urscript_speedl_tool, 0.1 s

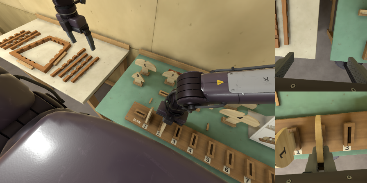R 136 511 162, 0 100 1, 88 0 -48, 9. L -259 315 468, 0 100 0, 88 0 -47, 110. Base. Head 28 57. Camera 646, 0 84 54, 100 0 0

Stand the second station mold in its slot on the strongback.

speedl(in_tool([-0.001, -0.002, 0.026, 0.00, 0.00, 0.00]), a=5) # right
rq_move(255) # right
speedl(in_tool([0.000, 0.000, 0.000, 0.00, 0.00, 0.00]), a=5) # left
rq_move(0) # left
set_base([0.000, 0.000, 0.00])
set_head([0.00, 0.00])
